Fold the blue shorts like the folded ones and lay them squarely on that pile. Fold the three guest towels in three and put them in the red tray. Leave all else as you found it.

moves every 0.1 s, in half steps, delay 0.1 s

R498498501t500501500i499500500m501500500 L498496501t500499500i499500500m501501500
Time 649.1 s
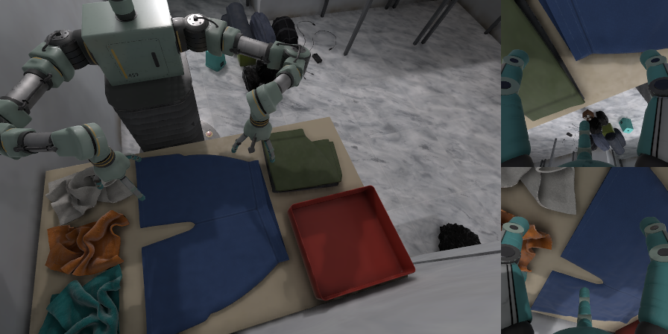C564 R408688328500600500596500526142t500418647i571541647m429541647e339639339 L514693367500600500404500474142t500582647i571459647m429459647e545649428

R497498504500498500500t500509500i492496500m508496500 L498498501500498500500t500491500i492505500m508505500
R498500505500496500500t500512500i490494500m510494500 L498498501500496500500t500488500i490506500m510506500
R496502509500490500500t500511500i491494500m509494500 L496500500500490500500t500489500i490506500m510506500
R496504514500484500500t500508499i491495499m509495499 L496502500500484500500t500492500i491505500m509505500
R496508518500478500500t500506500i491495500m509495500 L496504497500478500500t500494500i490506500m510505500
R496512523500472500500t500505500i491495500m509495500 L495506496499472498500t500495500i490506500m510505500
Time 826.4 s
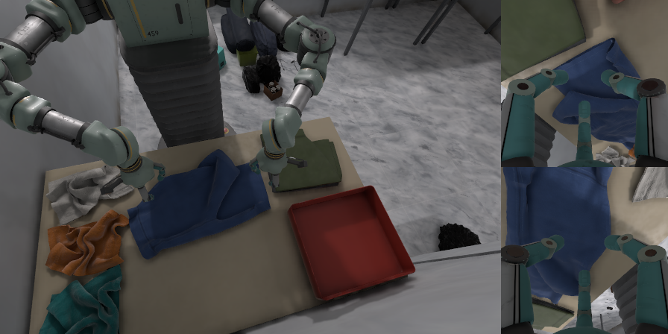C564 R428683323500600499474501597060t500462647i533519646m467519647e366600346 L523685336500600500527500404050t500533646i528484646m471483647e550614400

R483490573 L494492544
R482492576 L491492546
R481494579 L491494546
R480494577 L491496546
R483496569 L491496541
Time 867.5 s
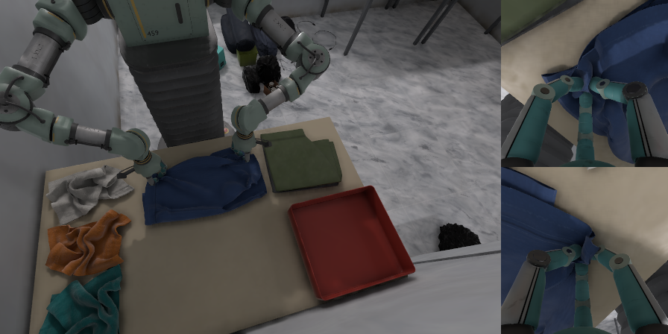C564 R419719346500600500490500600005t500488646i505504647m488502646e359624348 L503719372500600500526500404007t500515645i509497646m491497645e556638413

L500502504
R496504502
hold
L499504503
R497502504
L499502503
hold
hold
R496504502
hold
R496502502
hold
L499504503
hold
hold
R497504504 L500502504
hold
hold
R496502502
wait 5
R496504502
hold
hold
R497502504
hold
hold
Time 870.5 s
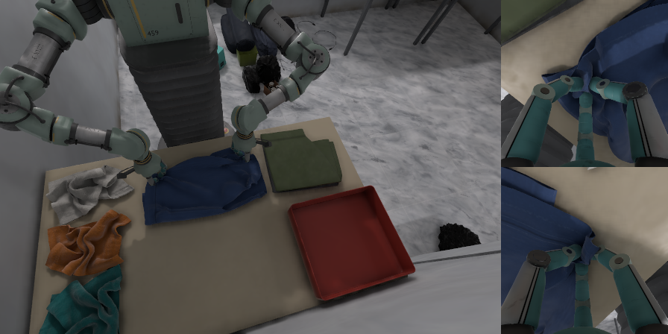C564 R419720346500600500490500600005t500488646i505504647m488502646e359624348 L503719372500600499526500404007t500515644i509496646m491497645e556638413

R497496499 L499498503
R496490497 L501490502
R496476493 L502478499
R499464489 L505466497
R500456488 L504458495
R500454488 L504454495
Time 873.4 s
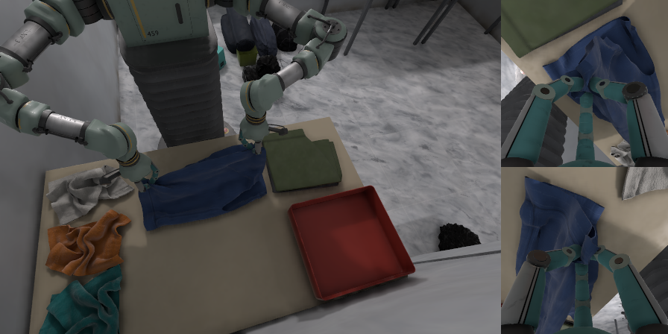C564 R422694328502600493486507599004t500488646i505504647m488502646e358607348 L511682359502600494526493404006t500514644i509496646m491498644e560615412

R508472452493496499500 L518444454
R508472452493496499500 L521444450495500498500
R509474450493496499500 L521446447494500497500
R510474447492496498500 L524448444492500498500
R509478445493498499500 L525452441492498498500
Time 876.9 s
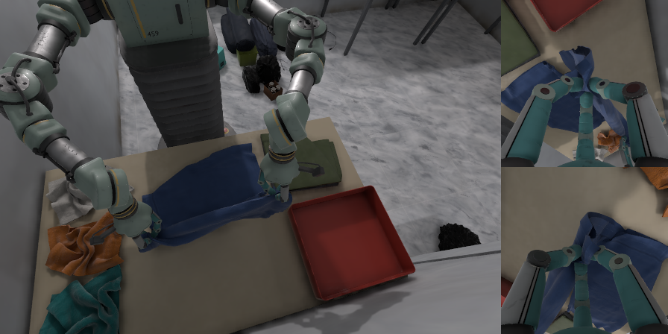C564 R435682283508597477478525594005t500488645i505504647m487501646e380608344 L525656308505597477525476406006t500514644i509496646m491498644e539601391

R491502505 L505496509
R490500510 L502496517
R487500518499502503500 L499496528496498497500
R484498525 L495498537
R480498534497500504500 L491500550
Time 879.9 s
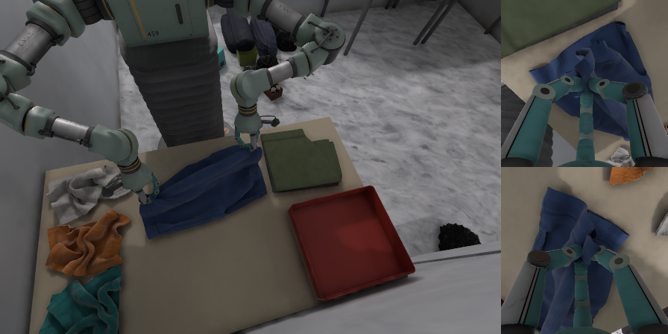C564 R423700318507596472471529591005t500489645i505504647m487502646e357611348 L508692365509595471533470410006t500514644i509496646m491498644e562623416

R492534515502496504500 L490560533
R492534514502496504500 L491558530504496503500e493534504
R492532514502496504500 L494552526504496503500
R491526509504498503500 L495542521504496503500
R492518507 L496532518503496501500
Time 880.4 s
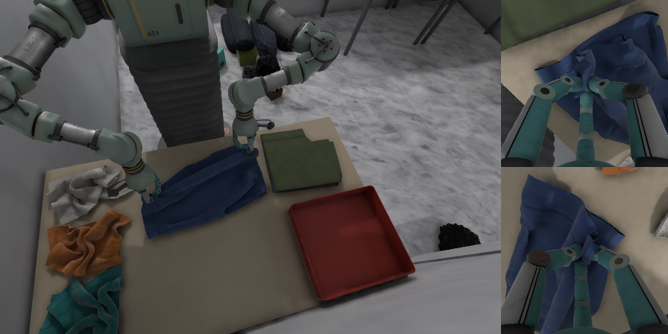C564 R422708321506596473467527590005t500489645i505504647m487502646e358616348 L506704370508596472536471411006t500514644i509497646m491498644e561631418

R494512506 L498520513
R495506503 L499512510
hold
Li469516474
hold
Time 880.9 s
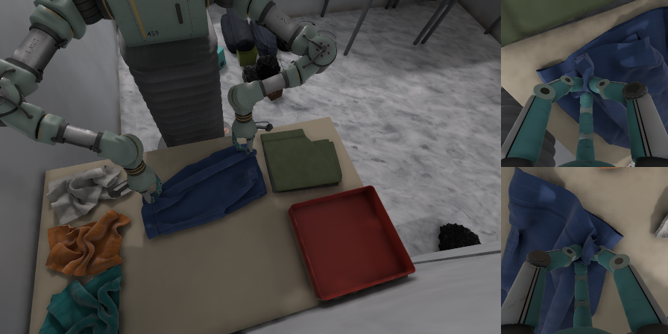C564 R422710322506597475466526591005t500489645i505504647m487502646e358618348 L505709372508596474537473411006t500514644i509497646m491498644e561635418

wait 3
R496498500501500502500 L500498504503498501500
R496496500
R496494500504498503500 L500494504505498502500
R496492502508498502500 L500494504508498502500
R498490501511498503500e511486496 L501490502513498502500
R498490501514498504500 L501490502515498503500
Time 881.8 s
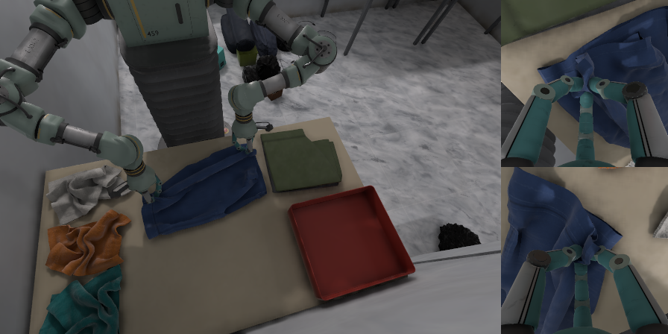C564 R422710322505597477465523591005t500489645i505504647m487502646e359617348 L505709372507597476538475411006t500514644i509497646m491498644e561634418

R498488501515496506500 L499488503516498505500
R500486500516496505500 L500488504517496507500
R500486500516496505500 L499486503519496506500
R499486503516496505500 L497486504518496504500
R499486503516496505500 L497486504518498504500
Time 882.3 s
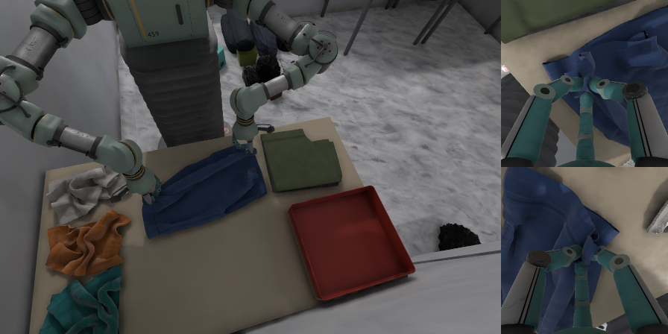C564 R422708322503599489462511592004t500489645i505504647m487502646e362614347 L505706372503599488540488409006t500514644i509497646m491498644e560632416

R501486502516496505500 L497488504516498505500
R501488502516496505500 L496488502517498507500
R501486502516496505500m534486474 L496488502517496507500
R501486502516496505500 L497488504519496506500
R504486503517496507500 L498486501519498506500
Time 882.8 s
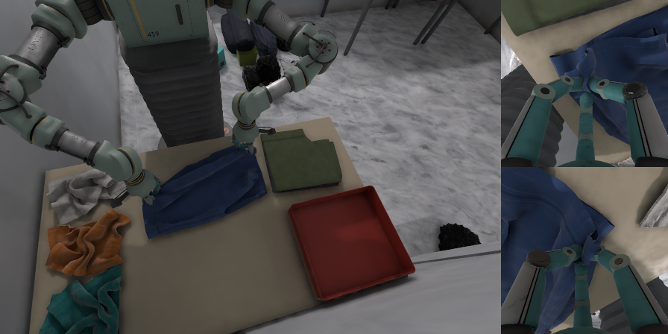C564 R423706323500600500459500591004t500489645i504504647m487502646e365613346 L504704372500600500542500409006t500514644i509497646m492498644e559630413

R501488502524496507500 L498486501524500507500
R501488502531498511500 L497486499532500508500
R503488501535500510500 L497488499537500509500
R505488502538500511500 L496488497537500509500m527513479
R503488501538500511500 L497488499538500511500
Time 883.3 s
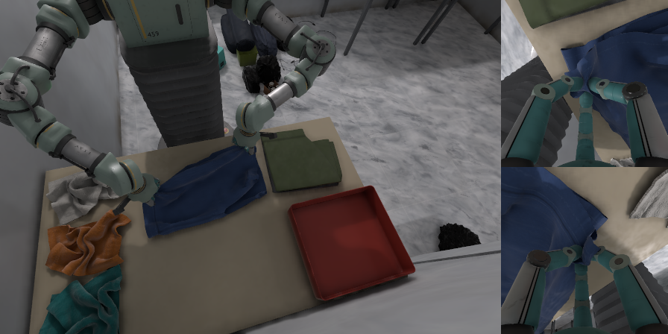C564 R423703323493597521458478588004t500489645i504505647m487502646e374613345 L504702373494597522542523412006t500514644i509497646m492498643e556628408

R504488503537500509500 L496488500535500510500
R504488503532500508500 L496488502533500510500
R505490504526500506500 L496490502526500506500
R502492504517500507500 L498492501518500504500
R500494504511500503500 L498494501511500503500
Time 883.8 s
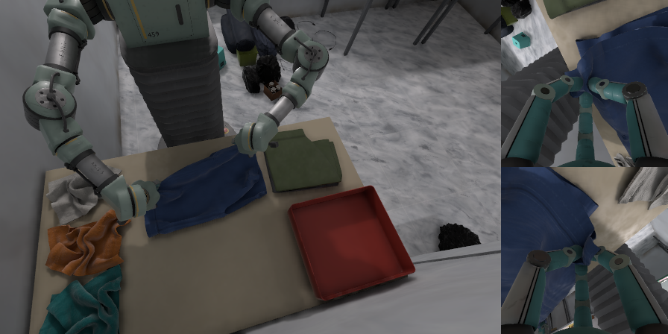C564 R424701323487588546460452579004t500489645i504505647m487502646e390618345 L503699373487587547540548422006t500514644i509497646m492498643e549627401

R498494505505500502500 L498496501505500502500t500480488
hold
hold
hold
hold
hold
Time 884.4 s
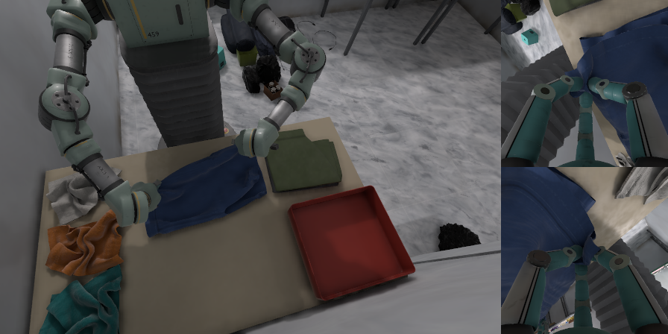C564 R424700324486585551461448576004t500489645i504505647m487502646e394620346 L503699373486585551539552424006t500514644i509497646m492498643e547627399

R496498505
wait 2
R496500509 L497500504
R496504509 L497506504
R495512512497500499500 L497516504
R497520511 L499524503497500499500
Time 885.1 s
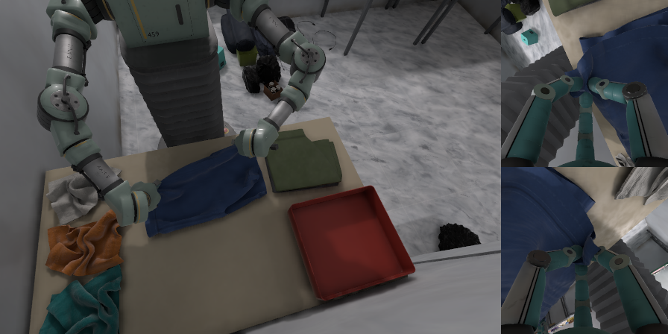C564 R424701324486585551461448576004t500489645i504505647m487502646e393621346 L503700373486585551539552424006t500514644i509497646m492498643e547627399

R495526512496500497500 L499528503495500498500
R495528512495500498500 L499530503
R493528508489500497500 L500530504491500496500
R495526507486500496500 L500532504486500496500
R496526505481500494500 L499528503478500494500
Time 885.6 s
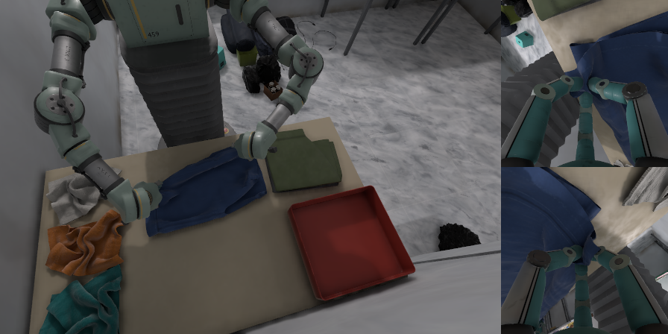C564 R423708326487587547460452578004t500489645i504505647m487502646e390623345 L503707373487587548540548422006t500514644i509497646m492498643e547631400

R497524506476500493500 L499526503476500493500
R498518505478500494500 L498520501478500494500
R497510504484500495500 L498514501485500497500
R499504503
R498500501496500497500 L499502503496498500500
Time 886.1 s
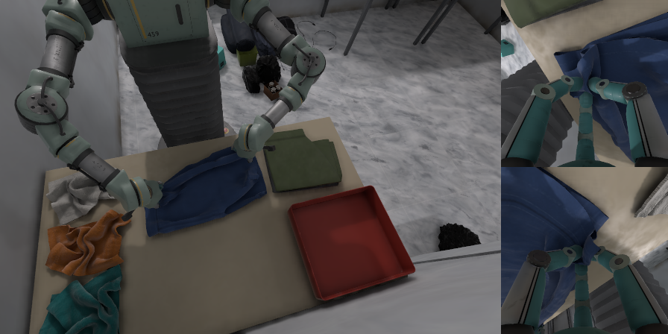C564 R423712326490593534459465584004t500489645i504505647m487502646e381622345 L503712372491593535541535416006t500514644i509497646m492498643e550634404

L498498501
hold
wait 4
Rt500522486
R499498503498500501500t500512492i480486481m523492484 L499498503499502498500t500489493i479510484m517507488
R498496505496500500500t500489500i507502496m499506497 L499496503496502497500t500510500i504496497m493493500
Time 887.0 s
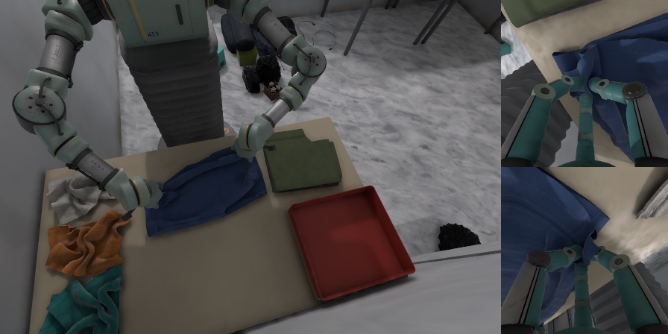C564 R423713326491594533458466585004t500489645i504505647m487502646e380622345 L503713372490594533542534416006t500514644i509497646m492498643e551635405

R498496505495500498500t500473502i527514500m479518501 L499496503495500498500t500526502i525484501m474482503
R497494504492500498500t500472502i531516500m474521501 L500496504492500498500t500530503i529481501m469480504
R499494503492500498500t500474501i532517501m474518501 L500496504492500498500i528482501m471482502
R500494504489500497500t500488500i516509500m487508500 L500496504491500496500t500509500i513492500m487492500
R498496505491500496500t500495500i506503500m497502500 L500494504492500498500t500501500i504498500m497498500
